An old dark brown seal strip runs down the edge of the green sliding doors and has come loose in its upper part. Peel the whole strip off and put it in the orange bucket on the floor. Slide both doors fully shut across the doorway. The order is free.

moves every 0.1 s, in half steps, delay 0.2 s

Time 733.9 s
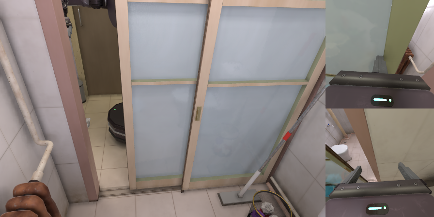C534 R354590561512557418401500486109e307561681 L460600525519526405402500480000e521565621

L442492486
L458492488
L469492490
L474492491
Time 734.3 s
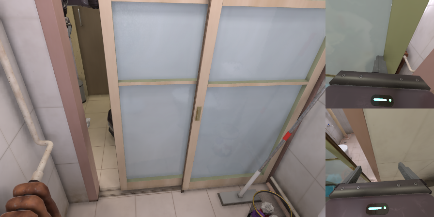C534 R353591560512557419401500486109e307561681 L444600523518526405402500481000e510567618

L477492491
L477492491
R497500499 L482492495
L488492501
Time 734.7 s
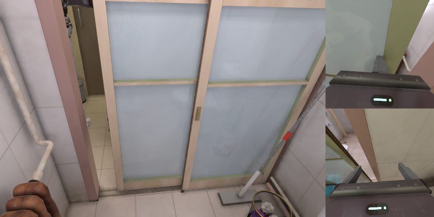C534 R354590560512557418401500486109e307561681 L440600522519526405402500480000e505567617

R501500502 L496492515
L501492530
L503492544
R503494508 L509494545
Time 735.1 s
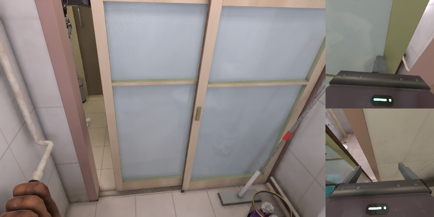C534 R353591559512557419401500486109e307561681 L438600523519526405402500481000e506567617

L510498532
R503498501 L507500517
L504500507
hold
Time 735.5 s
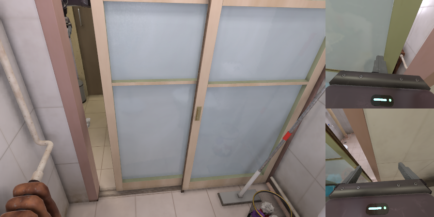C534 R353590561512557418401500486109e307561681 L439599531518525405402499481000e510568618

hold
hold
hold
L502498503
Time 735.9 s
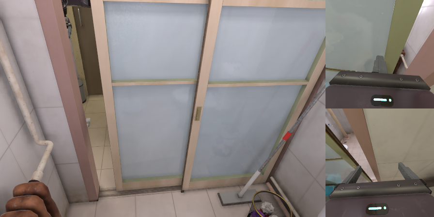C534 R353591560512557419401500486109e307561681 L439599531518526405402499481000e510568618

R502498503 L504498502
L505498504
hold
L502498503
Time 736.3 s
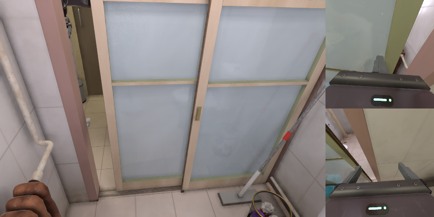C534 R353591560512557419401500486109e307561681 L439599531518526405402499481000e511568619

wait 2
L511494509
L524490518
L542484530497500499500
L557476538
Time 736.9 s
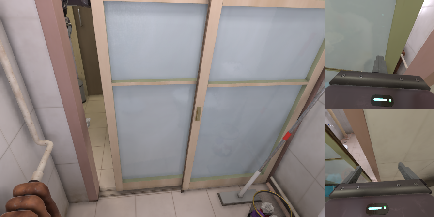C534 R353591560512557419401500486109e307561681 L440598532518526405402499481000e514568619

L574470542494498499500
L586468541494498499500
L594466535494498499500
R501498502 L598466528494496499500
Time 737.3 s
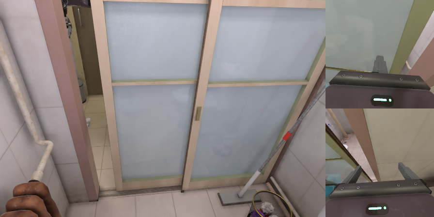C534 R353590560512557419401500486109e307561681 L454593540518523404402500481000e529565625

L599468522496496498500
L600468519497496499500
L602468518497494499500
L602468518496494498500
